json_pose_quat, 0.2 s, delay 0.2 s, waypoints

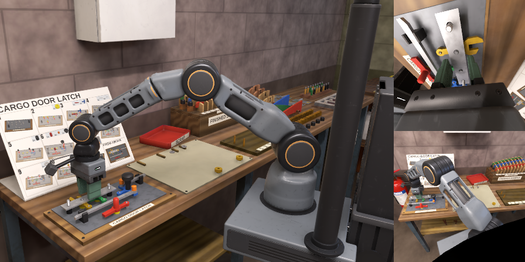R 576 240 52, 0 0 -100, 97 -26 0, 34. Base. Camera -83 941 562, 40 -86 -33, -90 -43 3
{"arm": {"position": [0.576, 0.240, 0.052], "rotation": [0.000, 0.793, 0.609, 0.002], "gripper": 0.034}, "base": [0.000, 0.000, 0.000]}

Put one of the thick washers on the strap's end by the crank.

{"arm": {"position": [0.575, 0.210, 0.091], "rotation": [0.001, 0.793, 0.609, 0.001]}}
